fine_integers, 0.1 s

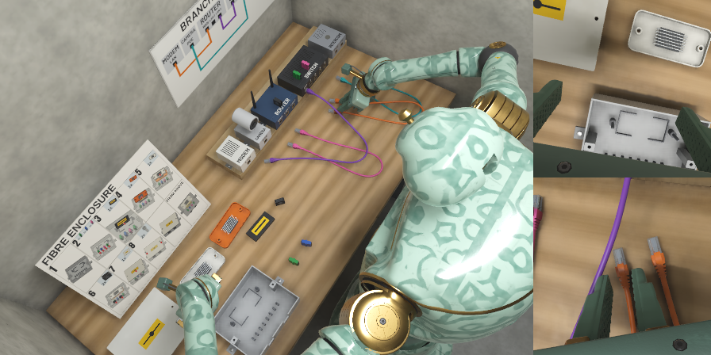R 466 -368 47, 50 21 -84, 39 -92 0, 20. L 417 384 157, 27 0 -96, 0 -100 0, 110. Base. Camera 40 399 1303, 34 -30 -89, -81 -58 -11
46561,-36820,4677,-28515,-5697,-8398,2024,41713,38447,15747,-31129,4,-4217,11000,0,0,0

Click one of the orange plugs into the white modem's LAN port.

47212,-36546,2774,-28481,-5784,-8393,2024,41718,38461,15741,-31131,3,-4218,11000,-23,4,-4
